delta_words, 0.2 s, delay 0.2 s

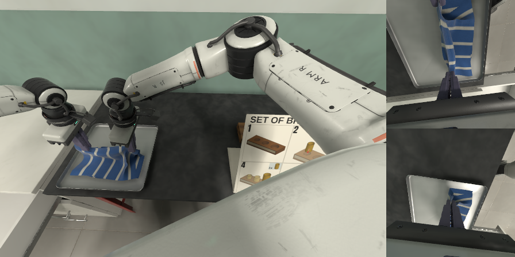R -233 465 271, -21 98 0, -4 -1 -100, 3. L -415 468 278, -21 98 0, -3 0 -100, 3. Base. Camera 555, 0 79 62, 100 0 0

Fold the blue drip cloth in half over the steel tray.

R right 2 down 46 away 51 tipaway 0 close 1 L right 1 down 45 away 50 tipaway 0 close 3 B500500500
